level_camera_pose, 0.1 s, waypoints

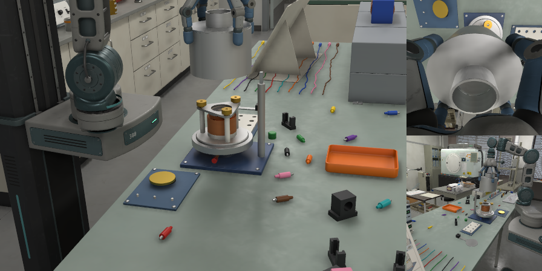R 25 244 1174, 0 100 0, 88 0 48, 133, tips 0 -75 157, 75 0 158, 0 77 158, -76 0 157. Base. Camera 567, -2 39 92, 100 4 0
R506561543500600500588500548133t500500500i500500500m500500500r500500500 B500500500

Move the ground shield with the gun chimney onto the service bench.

R506570530500600500587500548118t500529500i457500498m500456498r545500498
